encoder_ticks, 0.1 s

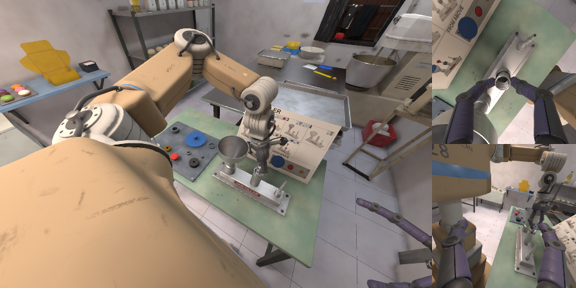R joints 77 32 -87 73 -53 70 109, 349 -72 1096, -50 85 -14, 84 52 16, 126, tips 0 -74 146, 0 74 147. L joints 104 38 -115 114 -60 -6 -139, 403 223 963, 20 -14 -97, -54 -84 2, 22, tips 0 18 146, 0 -21 146. Torso joints 568. Base. Head 54 47. Camera 66 65 1438, 41 55 -73, 80 -59 0
2927,2412,1053,2878,1440,2846,3288,126,0,-74,146,0,74,147,3226,2482,744,3344,1369,1978,471,22,0,18,146,0,-21,146,568,0,0,2048,2657,2577

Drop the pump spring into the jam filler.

2927,2412,1053,2878,1440,2846,3288,126,0,-74,146,0,74,147,3208,2481,739,3337,1381,1962,462,7,0,9,142,0,-7,141,568,0,0,2048,2657,2577
